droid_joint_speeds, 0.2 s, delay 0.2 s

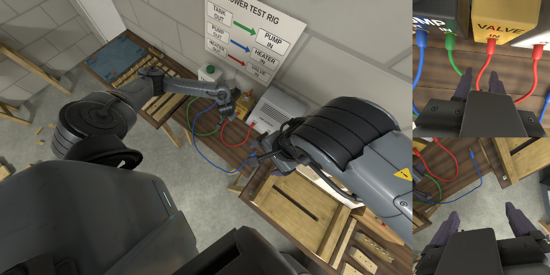R joints 118 9 -103 108 -74 24 -171, 392 11 421, 0 0 -100, 0 -100 0, 94. L joints 38 48 -57 94 -61 -47 125, 512 299 114, 35 9 -93, 26 -97 0, 35. Torso joints 726. Base. Camera 187 44 870, 16 27 -95, 85 -52 0

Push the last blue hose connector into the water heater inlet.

[0.00, 0.00, 0.00, 0.00, 0.00, 0.00, 0.00, 0.00, 0.05, -0.51, -0.04, -0.13, -0.24, -0.28, 0.21, 0.62, 0.000, 0.000, 0.000, 0.00]
